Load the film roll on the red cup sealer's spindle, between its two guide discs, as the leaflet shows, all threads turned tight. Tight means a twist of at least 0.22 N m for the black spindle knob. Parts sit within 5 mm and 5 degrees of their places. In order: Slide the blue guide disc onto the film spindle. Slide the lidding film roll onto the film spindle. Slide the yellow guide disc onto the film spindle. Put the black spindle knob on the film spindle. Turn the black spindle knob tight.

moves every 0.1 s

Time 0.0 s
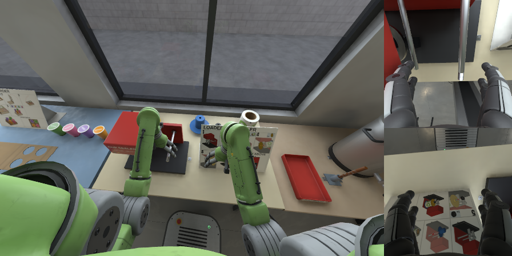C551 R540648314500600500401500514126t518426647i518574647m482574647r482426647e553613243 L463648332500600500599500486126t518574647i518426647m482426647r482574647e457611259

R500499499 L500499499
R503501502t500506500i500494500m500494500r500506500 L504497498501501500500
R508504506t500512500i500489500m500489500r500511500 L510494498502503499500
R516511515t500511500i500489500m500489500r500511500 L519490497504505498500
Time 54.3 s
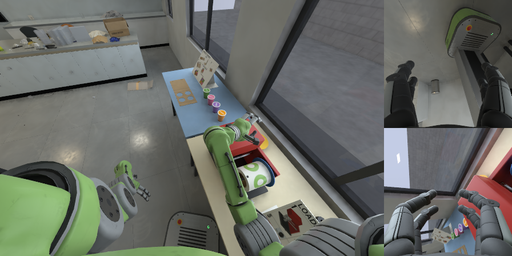C551 R573609344578533553488591461042t518471646i518529647m482529647r482471647e551621246 L412740290522582447598482513126t518574647i518426647m482426647r482574647e433634281

B558512499
B556511499
B552510499
B547510499
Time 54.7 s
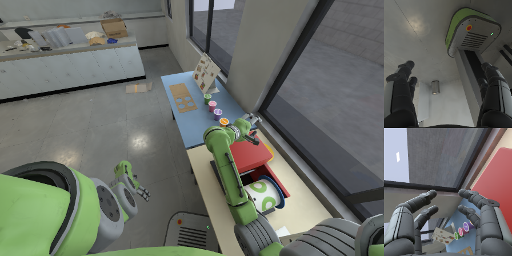C552 R573609344578533553488591461042t518471646i518529647m482529647r482471647e551621245 L412740290522582447598482513126t518574647i518426647m482426647r482574647e433634280

B541509500
B535507500
B529506500
B522504499
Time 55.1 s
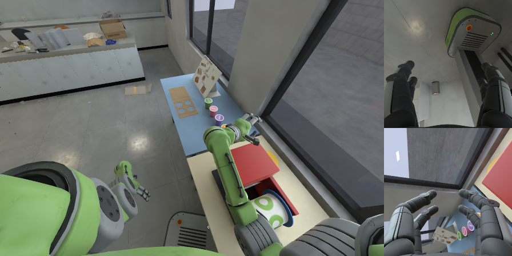C552 R573609343578533553488591461042t518471646i518529647m482529647r482471647e551620245 L412740289522582447598482513126t518574647i518426647m482426647r482574647e433634279

B514503499
hold
hold
hold
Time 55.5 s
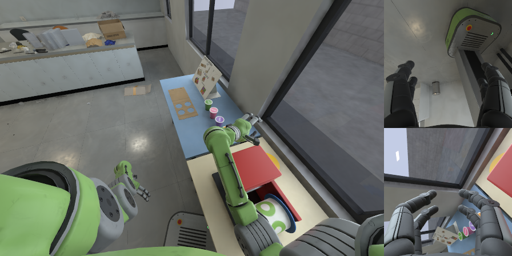C552 R573609343578533553488591461042t518471646i518529647m482529647r482471647e551620244 L412740289522582447598482513126t518574647i518426647m482426647r482574647e433634279

hold
hold
hold
hold
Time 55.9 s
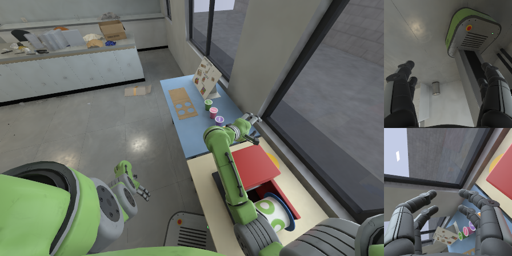C551 R573609344578533553488591461042t518471646i518529647m482529647r482471647e551621247 L412740291522582447598482513126t518574647i518426647m482426647r482574647e433634281

hold
hold
hold
R506504502
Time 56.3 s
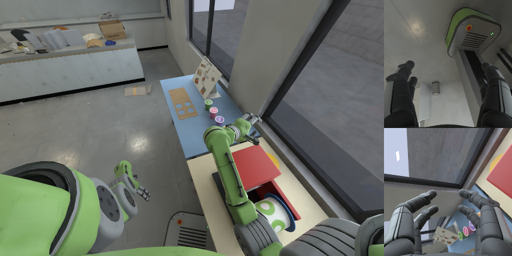C551 R573609344578533553488591461042t518471646i518529647m482529647r482471647e551621246 L412740290522582447598482513126t518574647i518426647m482426647r482574647e433634280

R512509510499499501500
R521516522496497502500
R530521532493494504500
R538525534488490506500
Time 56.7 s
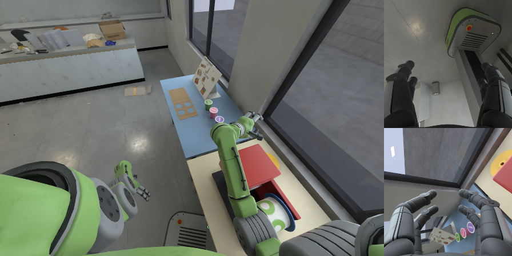C551 R581615353575538554487589455042t518471646i518529647m482529647r482471647e552622250 L412740290522582447598482513126t518574647i518426647m482426647r482574647e433634281

R543528530484487509500
R545531521482484510500
R544532514482483511500
R543534506481483511500
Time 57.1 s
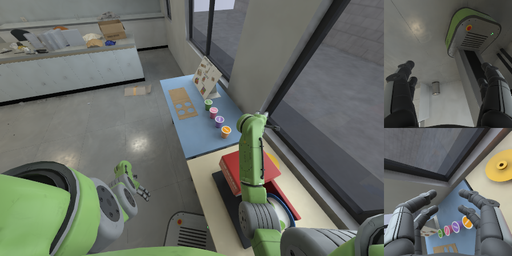C551 R598629363557561555488573432042t518471646i518529647m482529647r482471647e557620257 L412740290522582447598482513126t518574647i518426647m482426647r482574647e433634280

R543535500481484511500
R541538493481484510500
R539539488481484510500
R536540484481484511500
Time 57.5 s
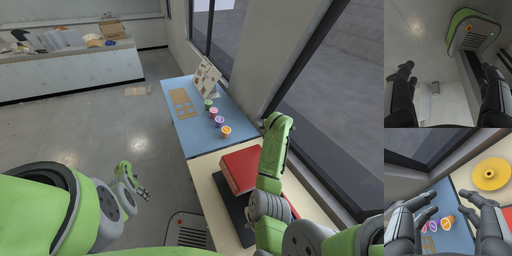C551 R614645362535582545496550413042t518471646i518529647m482529647r482471647e566616264 L412740290522582447598482513126t518574647i518426647m482426647r482574647e433634280

R534541482481484511500
R531543480481484510500
R528544479481484510500
R525545479481484510500
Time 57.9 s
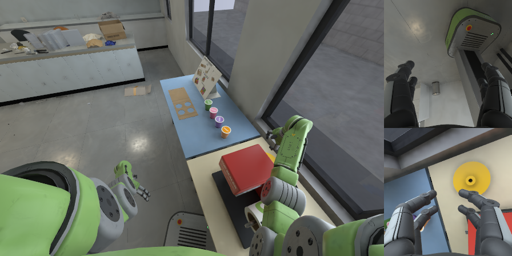C551 R626664354513596526512524404042t518471646i518529647m482529647r482471647e577611273 L412740290522582447598482513126t518574647i518426647m482426647r482574647e432634280

R522547480482485509500
R519552481483486508500
R515554483486488507500
R509549488492493504500e521501520
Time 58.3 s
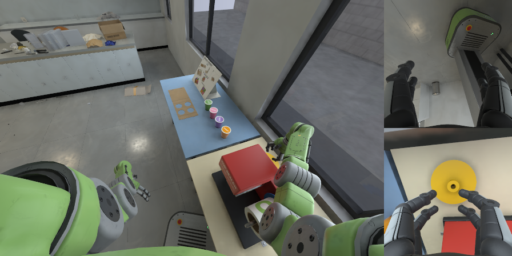C552 R634686345496600502530503405042t518471646i518529647m482529647r482471647e591606284 L412740290522582447598482513126t518574647i518426647m482426647r482574647e432634280

R504540493496497501500e512506513 Le499498501
R501528497499499500500
R500516499
R499508499
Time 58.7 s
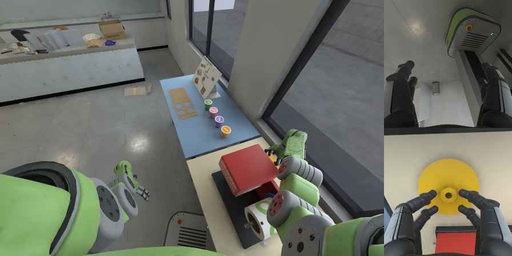C552 R635699344494600498533500406042t518471646i518529647m482529647r482471647e594608288 L412740290522582447598482513126t518574647i518426647m482426647r482574647e432634280

hold
hold
hold
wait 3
R499498499
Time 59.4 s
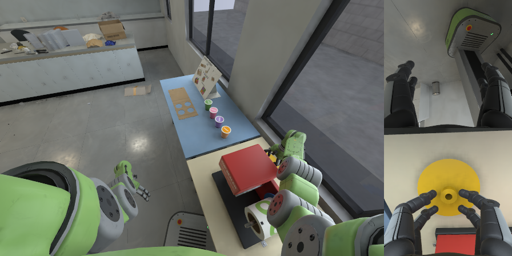C552 R635699344495600499533500406042t518471646i518529647m482529647r482471647e594608288 L412740290522582447598482513126t518574647i518426647m482426647r482574647e432634280

hold
hold
hold
R499504498
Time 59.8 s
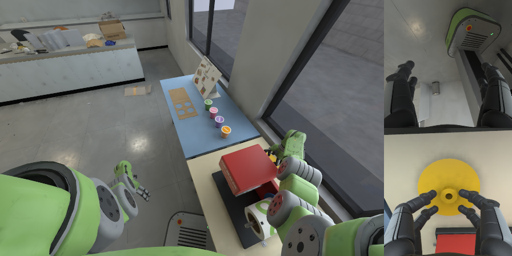C552 R635699344495600499533500406042t518471646i518529647m482529647r482471647e594608288 L412740290522582447598482513126t518574647i518426647m482426647r482574647e432634280

R499509497e501503502
R500512498e502504503
R500512499499500499500t500502500i500497500m500497500r500503500
R500509499t500505500i500495500m500495500r500505500
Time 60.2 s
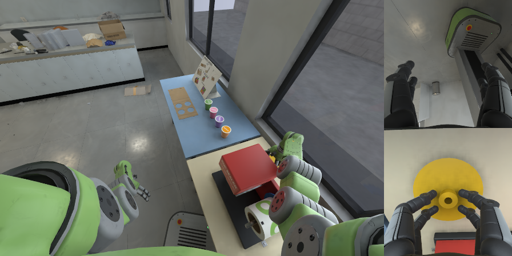C552 R635704344496600498533499406039t518472646i518527647m482527647r482472646e595609289 L412739290522582447598482513126t518574647i518426647m482426647r482574647e433634280

R499506499
R499503498t500507498i500489497m500489497r500510497
Rt500501500i500499500m500499500r500501500
hold
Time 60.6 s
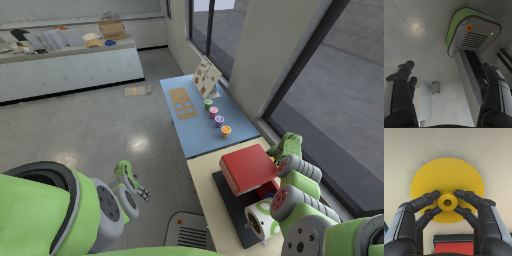C552 R635705343496600498533499406028t518477646i518521646m482521646r482478646e595609289 L412739290522582447598482513126t518574647i518426647m482426647r482574647e433634280

R499499499t500500501i500500501m500500501r500499501
Rt500504500i500496500m500496500r500504500
Rt500504500i500495500r500504500
Rt500504500i500495500m500496500r500504500
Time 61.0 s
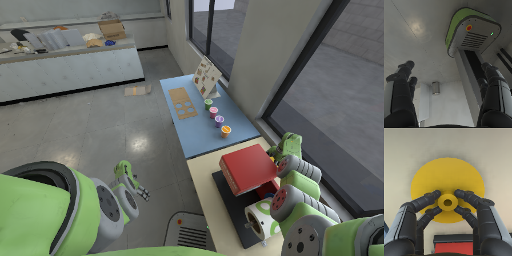C552 R635705343496600498533499406024t518480647i518520647m482519646r482481646e595609289 L412739290522582447598482513126t518574647i518426647m482426647r482574647e433634280

Rt500499500i500501500m500496500r500504500
Rm500501500r500504500
Rt500508498i500488496m500490497r500509497
Rt500520493i500471488m500475489r500524489
Rt500523490i500466483m500469484r500530484
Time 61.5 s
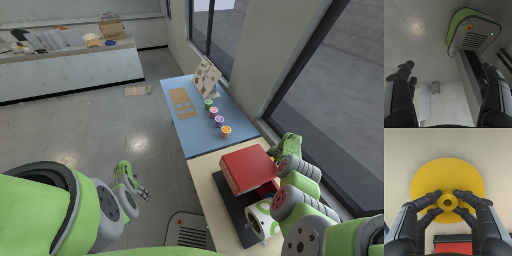C552 R635705343496600498533499406019t519482646i518517646m482515646r482484645e595609289 L412739290522582447598482513126t518574647i518426647m482426647r482574647e433634280

Rt500525488i500465480m500467481r500533481
Ri500466481r500532482
Rt499524488m500469483
Rr500531483
R500498499
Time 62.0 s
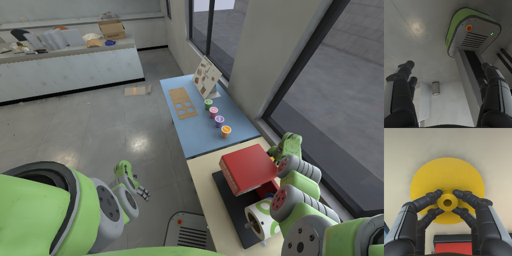C552 R635705343496600498533499406018t520483646i518517646m482514645r482486645e595609289 L412739290522582447598482513126t518574647i518426647m482426647r482574647e433634280

R500491499
R500482499
R499469498501501500500e491505488
R498456498502502499500t499525487i500463478m500468481r500533481
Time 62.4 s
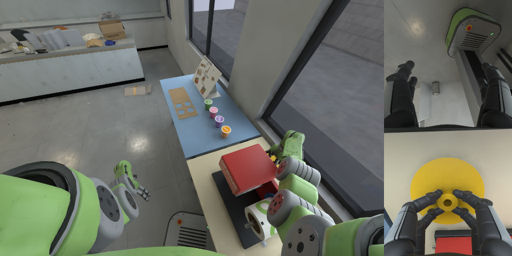C552 R635699343496600498532500405018t520483646i518517646m482514645r482486645e593610286 L412739290522582447598482513126t518574647i518426647m482426647r482574647e432634280

R496444498505504498500t498528484i500459474m500464477r500537477
R494436498508505497500t498531482i500456470m500460473r500540473
R493432497509507496500t498532480i500454467m500458470r500542471
R491432497509508496500
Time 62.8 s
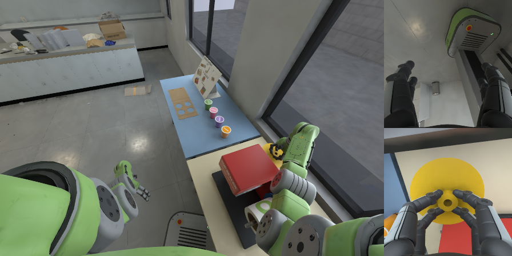C552 R633674343501600509526508404017t519484645i518517646m482514645r482486645e585611276 L412740290522582447598482513126t518574647i518426647m482426647r482574647e432634280

R488434497509508496500t499532481
R486434498510508495500
R483435497510508495500
R480435496510508496500
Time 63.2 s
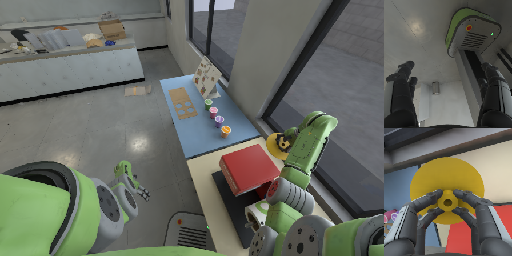C552 R628647343510597523516521403017t520484645i518517646m482513645r482486645e578609269 L412740290522582447598482513126t518574647i518426647m482426647r482574647e432634280

R475439495509508496500
R471444495508507496500
R469455494506505498500
R471467494504503499500t498531481i501454467m501459471r501541472e489496497
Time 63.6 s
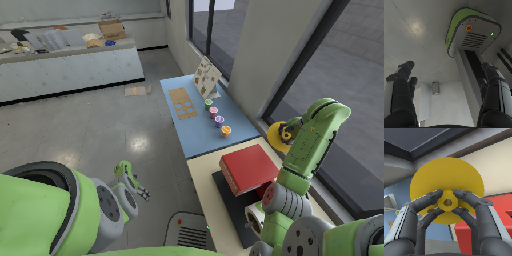C551 R617624341518593533508532406017t520484645i518517646m482513645r482486645e572606264 L412740290522582447598482513126t518574647i518426647m482426647r482574647e433634280

R479479496e494497500
R489486498e497495502
R496493498e499495502
R499498498e500498501
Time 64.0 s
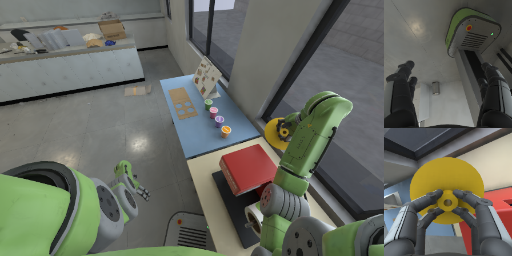C551 R611617340519592534507533406017t520484645i518517646m482513645r482486645e570605264 L412740290522582447598482513126t518574647i518426647m482426647r482574647e433634280

Ri501454467m501459471r501541472e500500501
Ri501454467m501459471r501541472
Ri501454467m501459471r501541472
Ri501454467m502459471r502541472 B494499500
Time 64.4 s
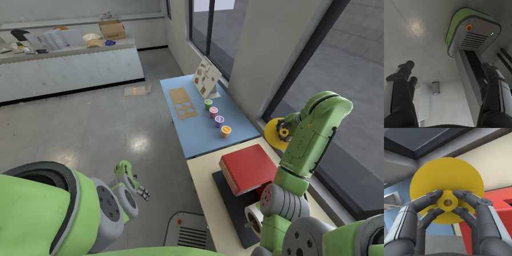C552 R611617340519592534507533406017t520484645i518517646m482513645r482486645e569605264 L412740290522582447598482513126t518574647i518426647m482426647r482574647e433634280

Ri502454467m502459471r502541472 B485496500
Ri502454467m502459471r502541472 B473493501
Rt497531481i502454466m502459471r502541472 B463490501
R502497492i502454466m502459471r502541472 B453488501
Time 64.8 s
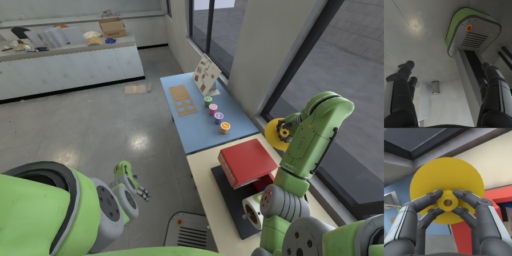C552 R611617338519592533507533406017t520484645i518517646m482514645r482486645e569604263 L412740288522582447598482513126t518574647i518426647m482426647r482574647e433634280

Ri502454466m502459471r502541472 B445486500
Ri502454466m502459471r502541472 B439485501
Ri502454466m502459471r502541472 B435484501
Ri502454466m502459471r502541472 B434484501
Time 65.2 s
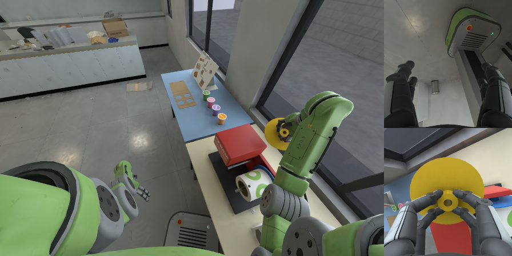C551 R611617340519592534507533406017t519484645i518517646m482514645r482486645e569605267 L412740290522582447598482513126t518574647i518426647m482426647r482574647e432634284

Ri502453466m502459471r502541472 B434484501
Ri502453466m502459471r502541472 B436484501
Ri502453466m502459471r502541472 B439484501
Ri502453466m502459471r502541472 B444486501
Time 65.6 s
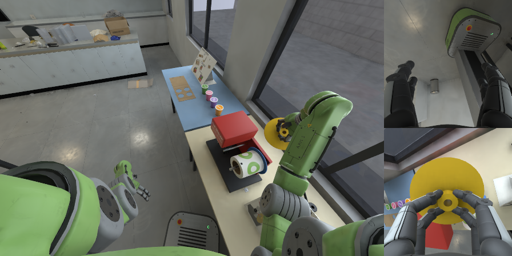C551 R611617340519592534507533406017t519484645i518517646m482514645r482486645e569605268 L412739291522582447598482513126t518574647i518426647m482426647r482574647e432634284

Ri502453466m502459471r502541472 B452488501
Ri502453466m502459471r502541472 L500500501 B461490500
Ri502453466m502459471r502541473 B472492500
Ri502453466m502459471r502541473 B483496500
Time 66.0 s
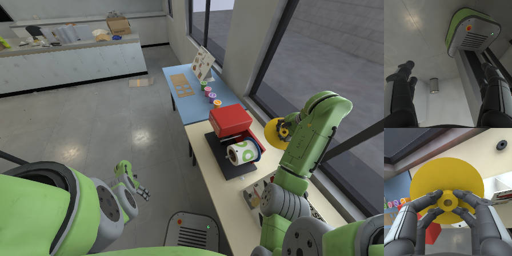C551 R611617341519592534507533406017t519484645i518517646m482514645r482486645e569605267 L412739292522582448598482513126t518574647i518426647m482426647r482574647e432634284

Ri502453466m502459471r502541473 B493499501
Ri502453466m502459471r502541473
Ri502453466m502459471r502541473
Ri502453466m502459471r503541473
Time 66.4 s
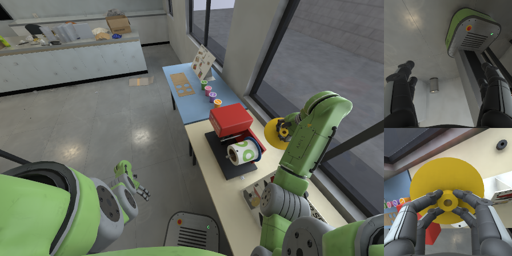C552 R611618340519592533507533406017t519484645i518517646m482514645r482486645e570605263 L412740290522582447598482513126t518574647i518426647m482426647r482574647e433634280

Ri502453466m503459471r503540473
Ri502453466m503459471r503540473
Ri502453465m503459471r503540473
Ri502453465m503459471r503540473
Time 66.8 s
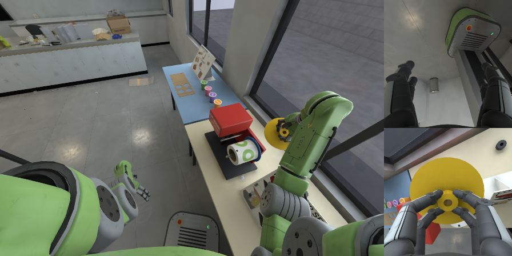C551 R611617340519592534507533406017t519484645i518517646m482514645r482486645e569605264 L412739290522582447598482513126t518574647i518426647m482426647r482574647e432634281

Ri503453465m503459471r503540473
Ri503453465m503459471r503540473
Ri503453465m503459471r503540473
R496499499i503453465m503459471r503540473
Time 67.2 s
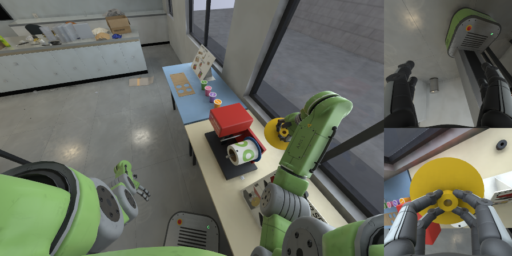C552 R611617340519592534507533406017t519484645i518517646m482514645r482486645e570605264 L412740290522582447598482513126t518574647i518426647m482426647r482574647e433634280

R489499501i503453465m503459471r503540473e497504504
R476498507i503453465m503459471r503540473e493505507
R461497515i503453465m503459471r503540473
R448497519i503453465m503459471r503540473
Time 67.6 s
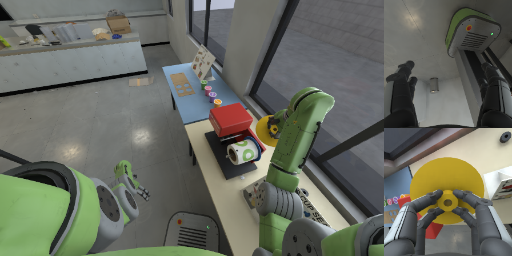C551 R598617345519592534507533406017t519484645i518517646m482514645r482486645e566606266 L412739290522582447598482513126t518574647i518426647m482426647r482574647e433634280

R440498518i503453465m503459471r503540473
R436502513501500500500i503453465m503459471r503540473
R436507506502501500500i503453465m503459471r503540473
R440513500506505498500i503453465m503459471r503540473
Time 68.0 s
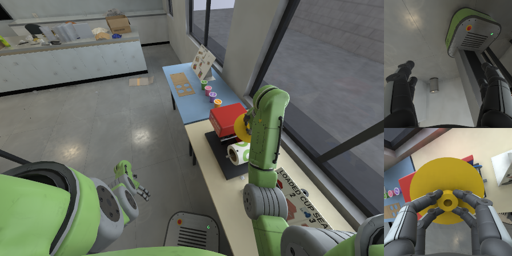C552 R572619350521591535506535406017t519484645i518517646m482514645r482486645e558607266 L412739290522582447598482513126t518574647i518426647m482426647r482574647e433634280

R446518495512510494500i503453465m503459471r503540473e477529479
R454521492517513492500i503453465m503459471r503540473e480535472 Le498497502
R462521491519514491500i503453464m503459471r503540473e486534471 Le497495504
R468522490520515492500i503453464m503459471r503540473
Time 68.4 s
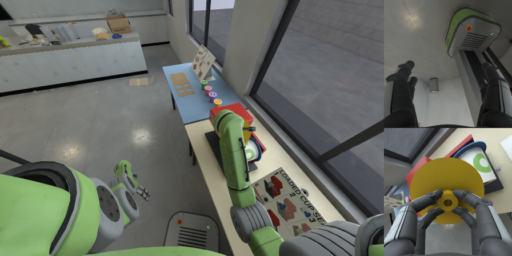C551 R554627348539577550495556418017t519484645i518517646m482514645r482486645e550620257 L412739290522582447598482513126t518574647i518426647m482426647r482574647e433633281

R471525489519515492500i503453464m503459471r503540473
R473526488519515491500i503453464m503459471r503540473
R474527487519516491500i503453464m503459471r504540473
R476529486520515491500i503453464m503459471r504540473
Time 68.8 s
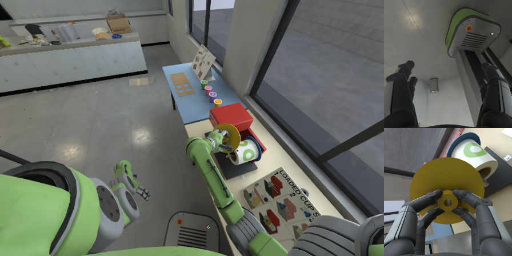C551 R543637343561555558487578439017t519484645i518517646m482514645r482486645e547629248 L412739290522582447598482513126t518574647i518426647m482426647r482574647e433633281

R478531486520515491500i503453464m504459471r504540473
R481532486519515491500i503453464m504459471r504540473
R484533486519515491500i503453464m504459471r504540473
R487534486519515491500i503453464m504459471r504540473
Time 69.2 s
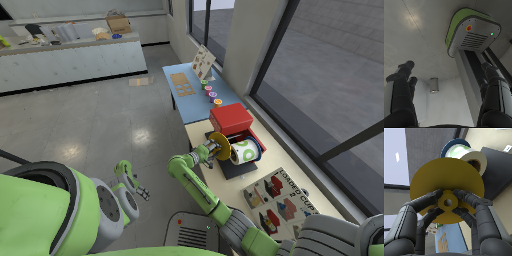C551 R536650337579529554489593466017t519484645i518517646m482514645r482486645e543633249 L412739290522582447598482513126t518574647i518426647m482426647r482574647e433633281

R489535486519515491500i503453464m504459471r504540474
R494537486519515492500i503453464m504459471r504540474
R499541486518514492500i503453464m504459472r504540474
R508538489514511493500i503453464m504459472r504540474
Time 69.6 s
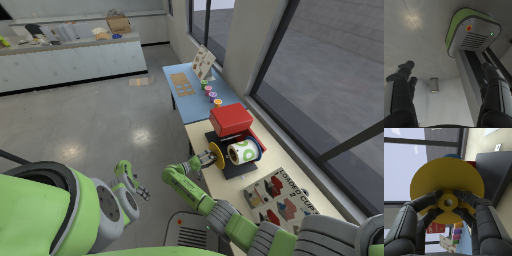C551 R534666331591504541498600494017t519484645i518517646m482514645r482486645e532634257 L412739290522582447598482513126t518574647i518426647m482426647r482574647e433633281

R519529495509507496500i504453464m504459471r504540474
R523518500504504499500i504453464m504459471r504540474
R520508501i504453464m504459472r504540474
R512501501t497532481i504453464m504459472r504540474
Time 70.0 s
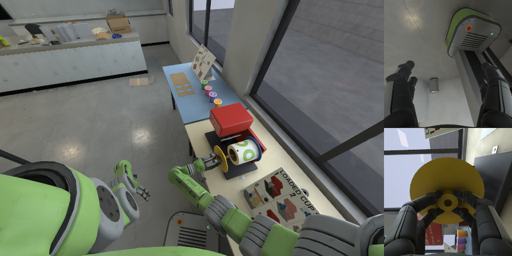C552 R542673331593500536500600500017t519484645i518517646m482514645r482486645e530635261 L412739290522582447598482513126t518574647i518426647m482426647r482574647e433633280

Ri504453464m504459472r504540474
Ri504453464m504459472r504540474
Ri504453464m504459471r504540474
Ri504453464m504459472r504539475
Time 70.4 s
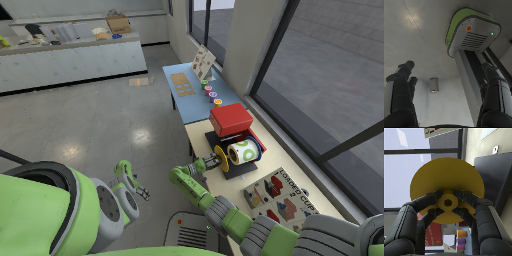C551 R542673332593500537500600500017t519484645i518517646m482514645r482486645e531635261 L412739290522582447598482513126t518574647i518426647m482426647r482574647e433633281

R504499501500501501500i504453464m504459472r504539475
R508499503500502502500i504453464m504459472r504539475
R510499504i504453464m504459472r504539475
R510499503500501501500i504453463m504459471r504539474
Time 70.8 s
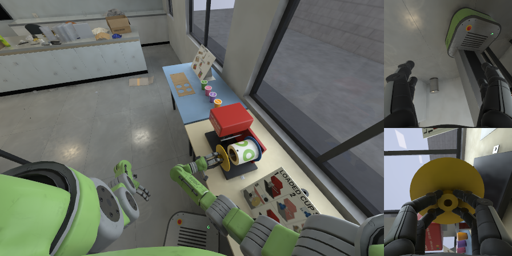C551 R545673333594502535498600499017t519484645i518517646m482514645r482486645e532635261 L412739290522582447598482513126t518574647i518426647m482426647r482574647e433633280

R510499502i504453464m504459472r504539475
R510499502i504453464m504459472r504539475
R512499502i504453464m504459472r505539475
R516499505i504453463m504459471r505540474
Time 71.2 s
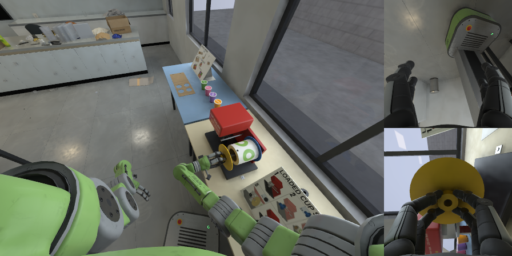C551 R550673335594503534498600499017t519484645i518517646m482514645r482486645e535636261 L412739290522582447598482513126t518574647i518426647m482426647r482574647e433633281

R519499506i504453463m504459471r505539474
R519499506i504453463m504459471r505539474
R518499506i504453463m504459472r505539475
R516499505i504453463m504459472r505540475
